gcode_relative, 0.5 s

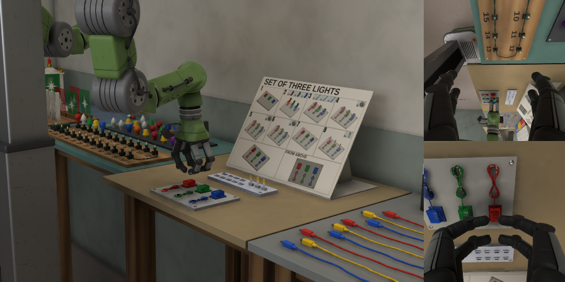R 361 -98 43, 5 -1 -100, 9 100 0, 13, tips 18 -15 131, 18 14 130, -18 14 130, -18 -14 130. L 402 260 201, -6 -37 -93, 99 -14 -1, 126, tips 18 74 147, 18 -74 147, -18 -74 147, -18 74 147. Base. Camera -715 -1334 489, 66 72 -21, 73 -68 0

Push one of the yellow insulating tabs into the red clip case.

T1 G91 G1 X45.5 Y-54.4 Z11.1 A0.5 B6.7 C0.0 S14.1
T1 M100 (thumb) 0.0 1.4 0.1
T2 G91 G1 X-0.1 Y0.3 Z0.0
